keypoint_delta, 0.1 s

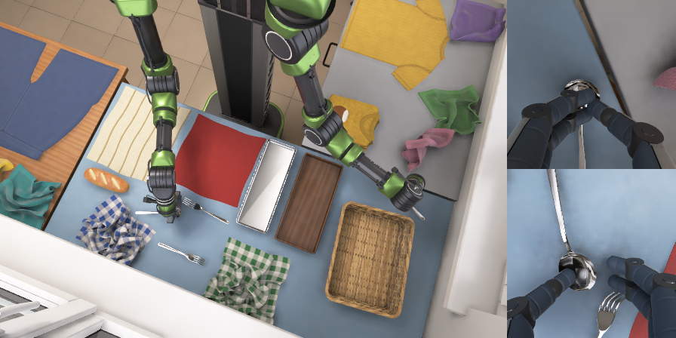R -287 1243 145, 0 100 0, 9 0 100, 34, tips 0 -26 146, 12 25 147, -12 25 147. L 572 1231 220, 12 99 10, 78 -15 61, 0, tips 0 4 145, 12 -5 146, -12 -5 146. Base. Camera 1268, 1 97 23, 100 -1 0

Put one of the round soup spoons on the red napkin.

R499503500501499495501499504t500500500i500501500m500500500 Lt500498499i500502499m500502499 B500500500
